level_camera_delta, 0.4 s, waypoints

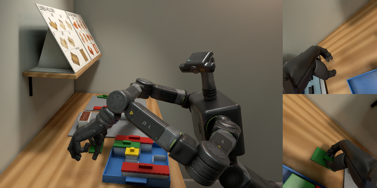R -161 491 992, 0 100 0, -100 0 0, 11, tips 15 34 124, 24 59 126, 7 60 125, -10 43 56, -22 42 51. L -152 413 732, 0 100 0, 100 0 3, 35, tips 15 -22 125, 24 -72 125, 6 -72 125, -10 -40 66, -21 -39 59. Base. Camera 1365, 2 25 97, 100 -7 0

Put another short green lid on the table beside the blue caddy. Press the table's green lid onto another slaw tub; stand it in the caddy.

R500500500500500500489t501506499i499497499m500497499r500500500l500500501 L500500500500500500499t500500500i500500500m500500500r500500500l500500500 B500500500
